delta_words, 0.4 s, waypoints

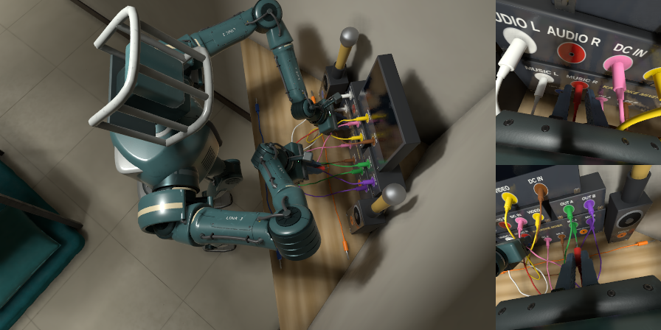R 156 976 351, 75 66 8, 11 -1 -99, 11. L 280 1085 557, 76 65 8, 11 0 -99, 24. Base. Camera 1981, -5 94 35, 100 5 0

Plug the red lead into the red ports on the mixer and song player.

R right 0 close 11 L left 18 up 9 near 2 tipaway 0
